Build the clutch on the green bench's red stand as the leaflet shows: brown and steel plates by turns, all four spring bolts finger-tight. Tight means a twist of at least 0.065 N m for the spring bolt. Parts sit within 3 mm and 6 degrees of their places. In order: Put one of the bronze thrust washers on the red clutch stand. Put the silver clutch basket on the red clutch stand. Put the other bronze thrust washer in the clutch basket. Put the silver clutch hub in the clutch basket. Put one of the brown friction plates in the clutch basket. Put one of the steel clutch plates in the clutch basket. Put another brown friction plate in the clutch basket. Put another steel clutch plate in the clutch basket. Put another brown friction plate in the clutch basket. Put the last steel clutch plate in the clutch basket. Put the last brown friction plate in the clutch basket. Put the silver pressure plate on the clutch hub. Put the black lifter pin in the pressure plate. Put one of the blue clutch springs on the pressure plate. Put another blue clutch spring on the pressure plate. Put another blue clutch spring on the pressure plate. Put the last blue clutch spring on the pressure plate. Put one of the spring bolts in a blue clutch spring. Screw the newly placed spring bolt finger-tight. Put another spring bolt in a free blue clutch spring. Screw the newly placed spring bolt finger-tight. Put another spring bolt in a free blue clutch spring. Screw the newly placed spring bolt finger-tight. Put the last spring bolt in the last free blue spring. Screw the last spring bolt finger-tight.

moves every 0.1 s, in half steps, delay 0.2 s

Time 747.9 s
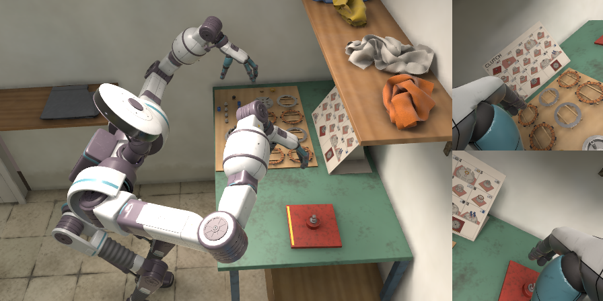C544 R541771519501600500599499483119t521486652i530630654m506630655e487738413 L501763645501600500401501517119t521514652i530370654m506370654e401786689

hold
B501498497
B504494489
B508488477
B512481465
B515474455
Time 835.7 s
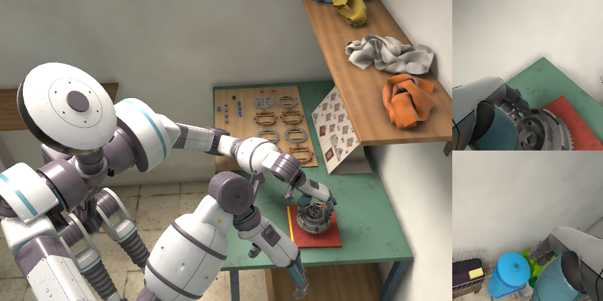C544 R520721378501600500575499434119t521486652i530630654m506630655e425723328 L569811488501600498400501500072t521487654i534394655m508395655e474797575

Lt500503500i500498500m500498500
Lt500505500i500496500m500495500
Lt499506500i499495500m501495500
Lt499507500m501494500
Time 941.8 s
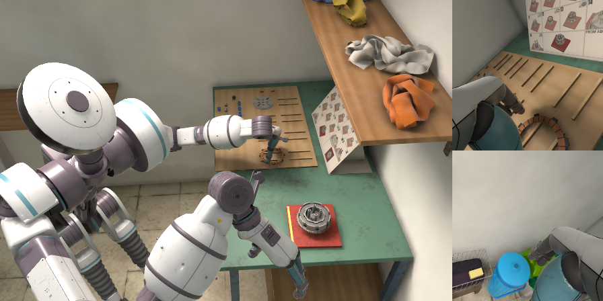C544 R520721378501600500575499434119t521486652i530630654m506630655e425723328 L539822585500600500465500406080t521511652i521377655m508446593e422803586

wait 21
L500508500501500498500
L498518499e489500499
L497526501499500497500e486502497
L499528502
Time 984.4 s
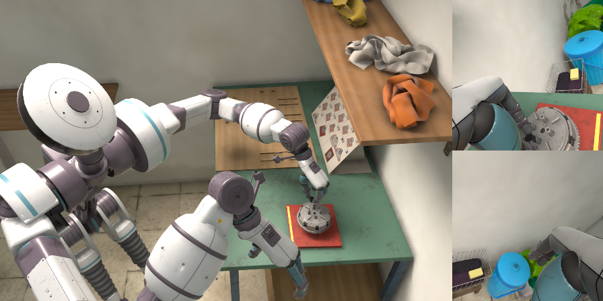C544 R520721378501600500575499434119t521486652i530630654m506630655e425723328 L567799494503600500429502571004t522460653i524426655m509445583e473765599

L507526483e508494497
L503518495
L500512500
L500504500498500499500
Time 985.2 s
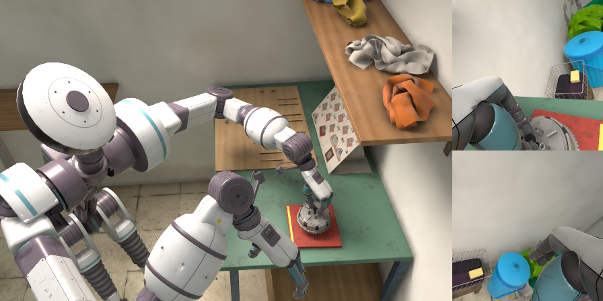C544 R520721378501600500575499434119t521486652i530630654m506630655e425723328 L570804488503600499429503570004t522460653i524426655m509445583e480762597

L499506502
L499510502501500503500
L499510502
L500510500
L500510500
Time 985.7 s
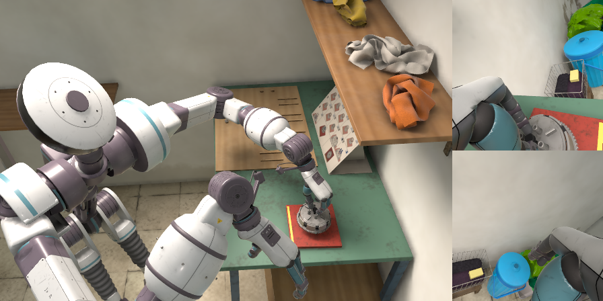C544 R520721378501600500575499434119t521486652i530630654m506630655e425723328 L569805488502600499429502570004t522460653i524426655m509445583e479762597

L500508500
L500506500
L500506500
hold
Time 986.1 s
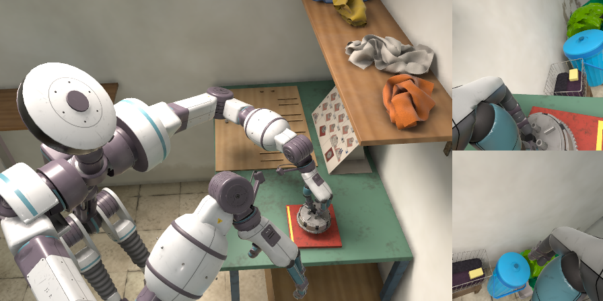C544 R520721378501600500575499434119t521486652i530630654m506630655e425723328 L570807488502600499429502570004t522460653i524426655m509445583e479762597

hold
hold
hold
Lt500495499
Lt500498499i500502499
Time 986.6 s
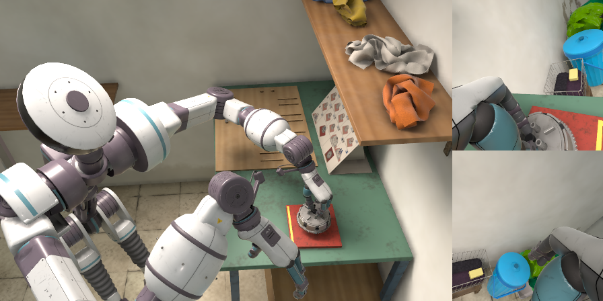C544 R520721378501600500575499434119t521486652i530630654m506630655e425723328 L570808488502600499429502570004t522460653i524426655m509445583e479763597

Lt500501500i500499500
hold
Lt500501500
Lt500502500i500499500
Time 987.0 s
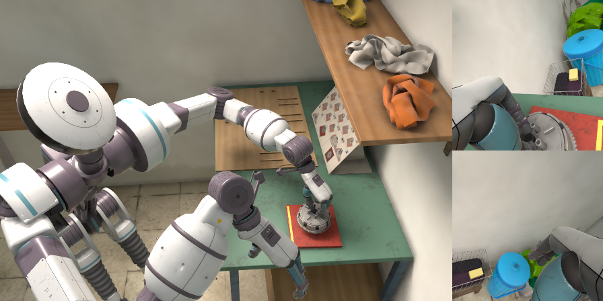C544 R520721378501600500575499434119t521486652i530630654m506630655e425723328 L570808488502600499429502570005t522460653i524424655m509445583e479763597

Lt501503500i500498500
Lt500505501i499496500
Lt500506501
Lt500506501i499496500
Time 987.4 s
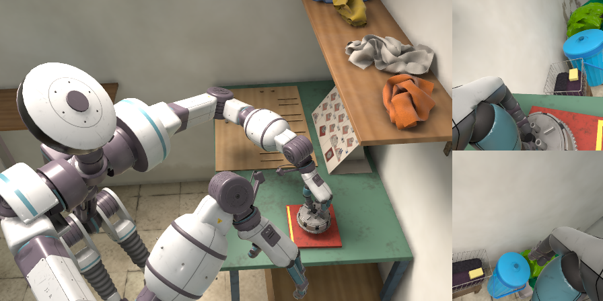C544 R520721378501600500575499434119t521486652i530630654m506630655e425723328 L570808488502600499429502570005t522460653i524424655m509445583e479763597

Lt500507500i499495500
hold
Lt500507501
L500500500t499504501i499497501m500501510
Lt500500501i500501500m500501509
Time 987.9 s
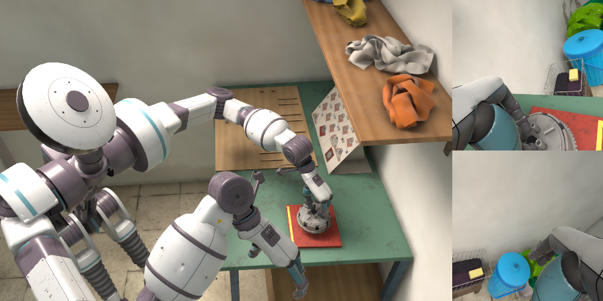C544 R520721378501600500575499434119t521486652i530630654m506630655e425723328 L570807488502600499429502570008t522462652i523422654m509445583e479763597

L499496502t499498500i500502500m500500504
L499492502t500497500i501503499m500500497
L500480500i501503499
L500470500t500502501i500498501m500500503
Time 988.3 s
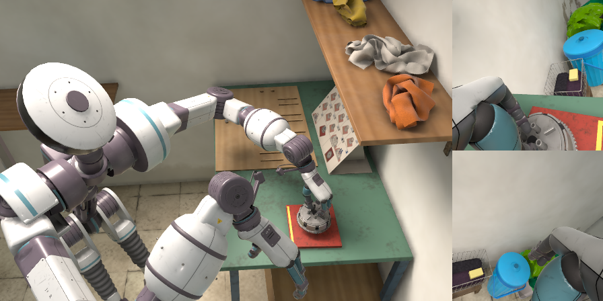C544 R520721378501600500575499434119t521486652i530630654m506630655e425723328 L569807488502600499429502570007t522462653i523422654m509446590e479762597

L505458503m500500503
L510452507i499497501
L510460507m500499502
L504480505
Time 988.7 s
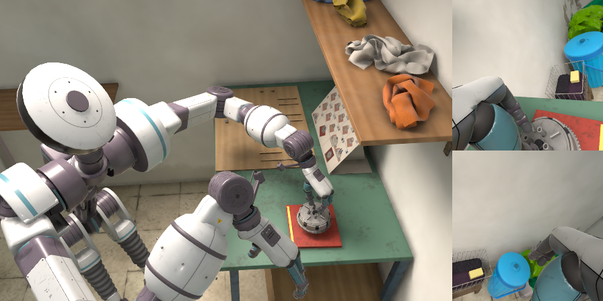C544 R520721378501600500575499434119t521486652i530630654m506630655e425723328 L570799489502600499429502570008t522463653i524421655m509446591e480761597

hold
hold
L499500502
L494502511t500503500i500497500
L488504523
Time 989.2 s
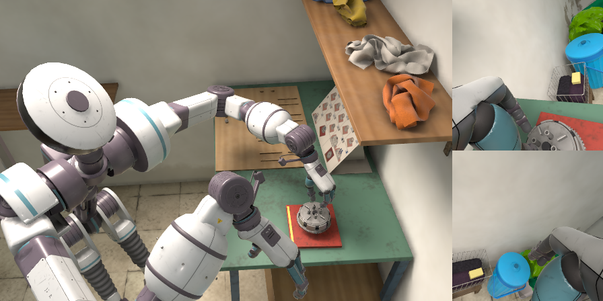C544 R520721378501600500575499434119t521486652i530630654m506630655e425723328 L571796490502600499429502570009t522463654i523421655m509445593e481760597

L477506544500496500500
L467508562500494500500
L458510580500488500500
L452512592500484500500
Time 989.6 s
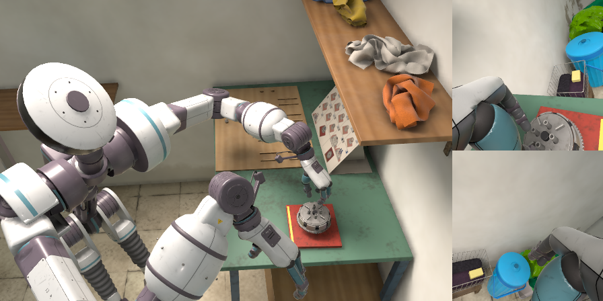C544 R520721378501600500575499434119t521486652i530630654m506630655e425723328 L568797496502600499428502569014t521466654i523418655m509445593e476764598

L447512601502480501500
L445514604502476501500
L445512604502474501500e386528515
L446514603502474501500
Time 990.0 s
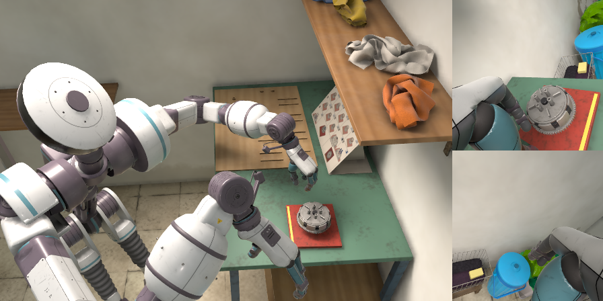C544 R520721378501600500575499434119t521486652i530630654m506630655e425723328 L558799515503600499420503561014t521466654i523418655m509445593e455775602

L446514603501472503500
L446514603501470503500
L445514604502470501500
L446514603502470501500
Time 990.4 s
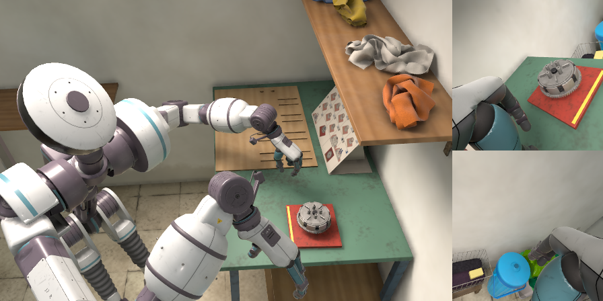C544 R520721378501600500575499434119t521486652i530630654m506630655e425723328 L547802536502600499410503544014t521466654i523418655m509445593e431781604

L446512603502468501500
L446512603502468501500
L445514604502466501500
L446514603502466501500
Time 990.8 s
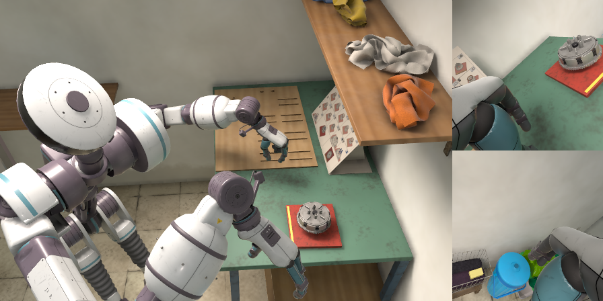C544 R520721378501600500575499434119t521486652i530630654m506630655e425723328 L535805559502600499402503521014t521466654i523418655m509445593e404784601

L446514603502466501500
L446514603501466503500
L446514603501466503500
L446512603502468501500
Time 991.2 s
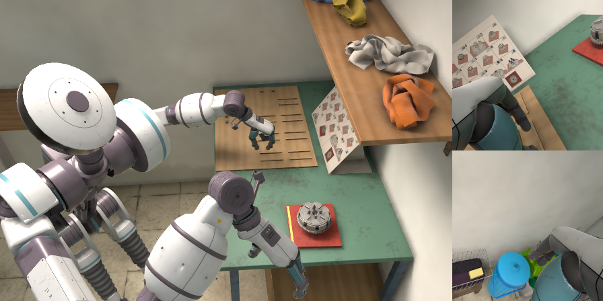C544 R520721378501600500575499434119t521486652i530630654m506630655e425723328 L525807578502600500400502500014t521466654i523418655m509445593e391785597

L447512601502468501500
L447514601502466501500
L447514601502466501500
L446514603502468501500
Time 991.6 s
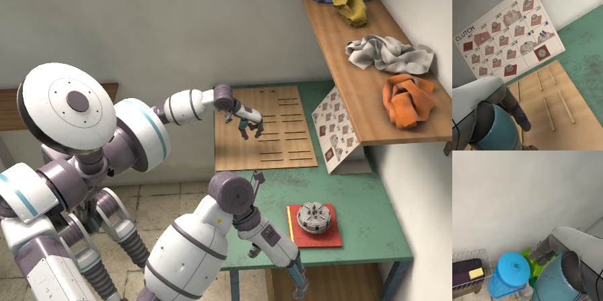C544 R520721378501600500575499434119t521486652i530630654m506630655e425723328 L514810599501600500403501477014t521466654i523418655m509445593e378785592

L446512603502470501500e466504478
L446512603502470501500
L447514601500470500500
L447514601502472501500
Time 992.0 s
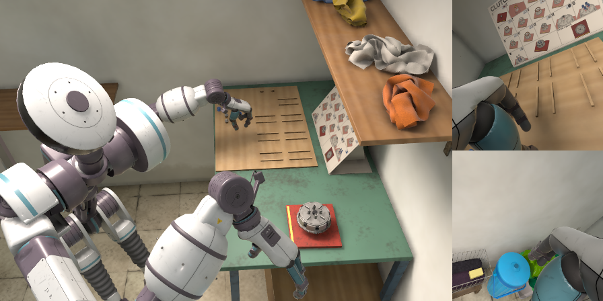C544 R520721378501600500575499434119t521486652i530630654m506630655e425723328 L503813620501600500410501456014t521466654i523418655m509445593e370785587

L446514603502474501500
L446514603502476501500
L447512601503476499500
L448512599502478501500
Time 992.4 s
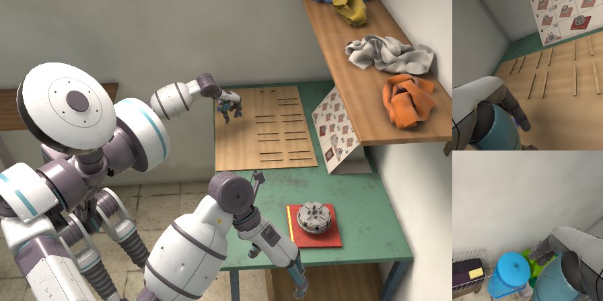C544 R520721378501600500575499434119t521486652i530630654m506630655e425723328 L491816644500600499422500438014t521466654i523418655m509445593e365784585

L451512594502482501500
L454510587502486501500e502494505
L461508574
L468508565
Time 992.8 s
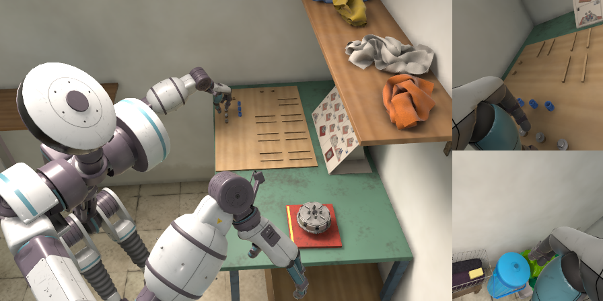C544 R520721378501600500575499434119t521486652i530630654m506630655e425723328 L482818661500600499430500429014t521466654i523418655m509445593e365782586

L475506552
L479506541
L485504528
L490502519
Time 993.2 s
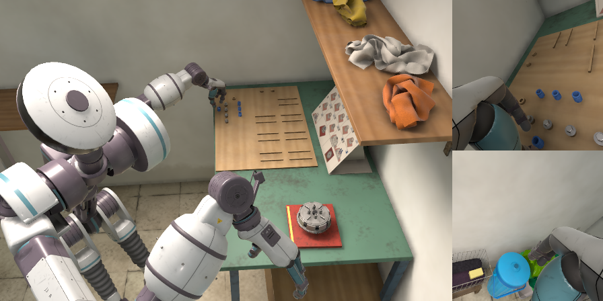C544 R520721378501600500575499434119t521486652i530630654m506630655e425723328 L475820673500600500431500427014t521466654i523418655m509445593e365780588

L495500509
hold
hold
hold
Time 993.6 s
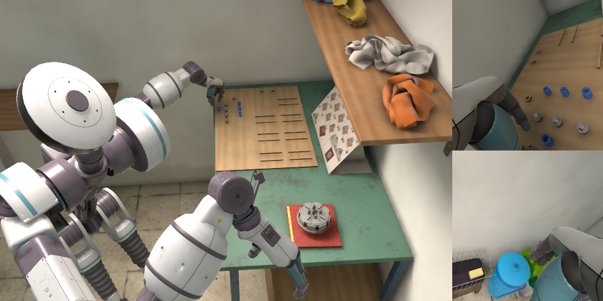C544 R520721378501600500575499434119t521486652i530630654m506630655e425723328 L473820677500600500432500427014t521466654i523418655m509445593e365779589

hold
L505506494
L511510488
L515514485499500497500
L514518487
L510520489
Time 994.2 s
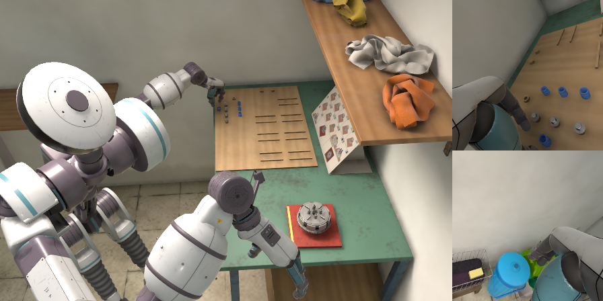C544 R520721378501600500575499434119t521486652i530630654m506630655e425723328 L474821676500600500431500427014t521466654i523418655m509445593e365780588

L508520493
L505518496
L501516498
L500510500
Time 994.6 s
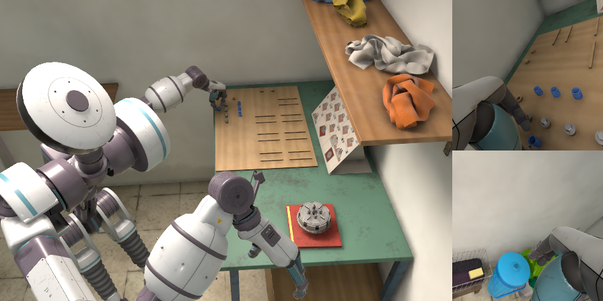C544 R520721378501600500575499434119t521486652i530630654m506630655e425723328 L477825674501600500432501427014t521466654i523418655m509445593e366782587

L500506500
hold
Lt500497500i500502500
Lt500493500i500505500
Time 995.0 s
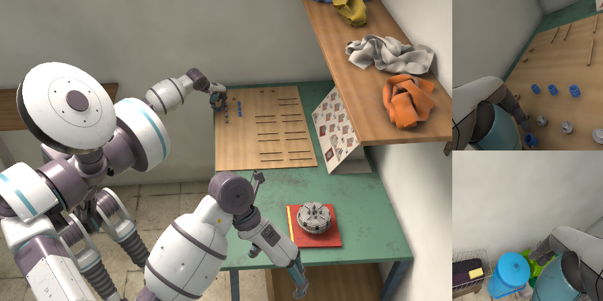C544 R520721378501600500575499434119t521486652i530630654m506630655e425723328 L477827673501600500432501427014t521466654i523418655m509445593e367783586

Li501509500
Lt500494500i501505500
Lt500495500i501506500
Lt500497499i500503499
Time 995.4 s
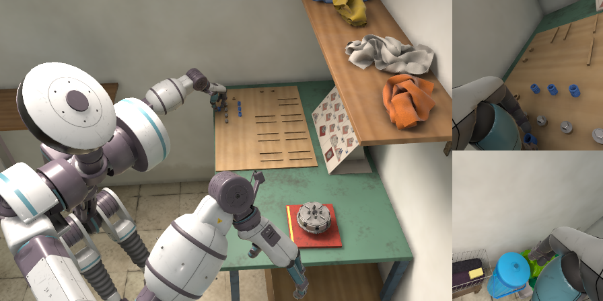C544 R520721378501600500575499434119t521486652i530630654m506630655e425723328 L477827673501600500432501427006t521461654i523422655m509445593e367783586

Lt500494498i500506498m500500497
Lt501491497i501509497m500501496
hold
Lt501491497i502509497m500500496
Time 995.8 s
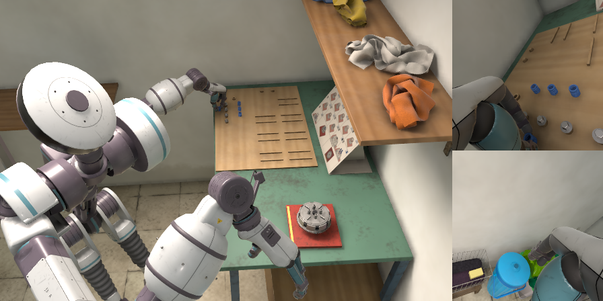C544 R520721378501600500575499434119t521486652i530630654m506630655e425723328 L477827673501600500432501427003t521459653i524426655m509445592e367783586

Lm500500496
L500496500m500500496
L500492500m500500496
L500484500
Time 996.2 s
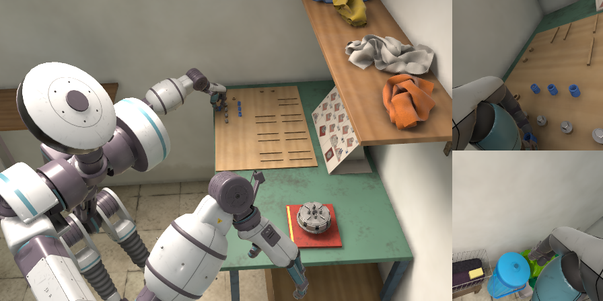C544 R520721378501600500575499434119t521486652i530630654m506630655e425723328 L477827673501600500432501427001t522458653i524426655m509446587e367783586

L500474500m500500496
L500456500
L500446500m500499497
L500460500
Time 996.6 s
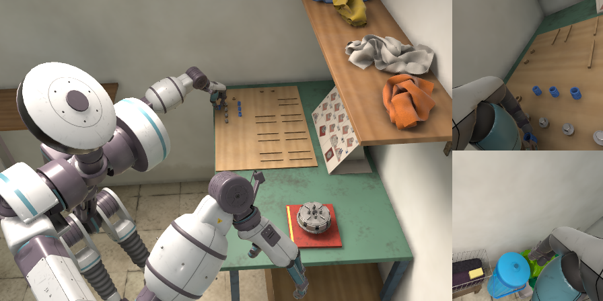C544 R520721378501600500575499434119t521486652i530630654m506630655e425723328 L477824673501600500432501427001t522457653i525426655m509446582e366782587

L500484500
hold
hold
L506500489
